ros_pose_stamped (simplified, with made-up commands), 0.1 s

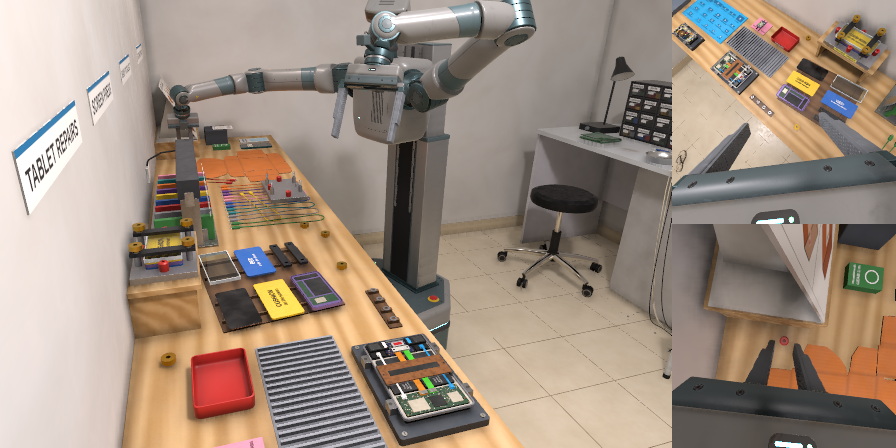R 606 -722 810, -10 -32 -94, -95 30 0, 34. L 576 539 1103, 41 25 -88, 52 -85 0, 128. Base. Camera 1282 1461 1361, -52 -76 -39, -83 56 1
right_pose: {position: {x: 0.6056, y: -0.7225, z: 0.8105}, orientation: {x: 0.583, y: -0.794, z: 0.102, w: 0.139}}
right_gripper: {position: 0.0339}
left_pose: {position: {x: 0.5763, y: 0.5390, z: 1.1031}, orientation: {x: -0.933, y: -0.262, z: -0.237, w: 0.068}}
left_gripper: {position: 0.1280}
base: {forward: 0.0000, left: 0.0000, turn_left: 0.000}

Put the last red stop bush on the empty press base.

right_pose: {position: {x: 0.6017, y: -0.7336, z: 0.7922}, orientation: {x: 0.583, y: -0.795, z: 0.101, w: 0.137}}
left_pose: {position: {x: 0.5764, y: 0.5388, z: 1.1031}, orientation: {x: -0.933, y: -0.262, z: -0.237, w: 0.068}}
base: {forward: -0.0001, left: 0.0003, turn_left: 0.000}
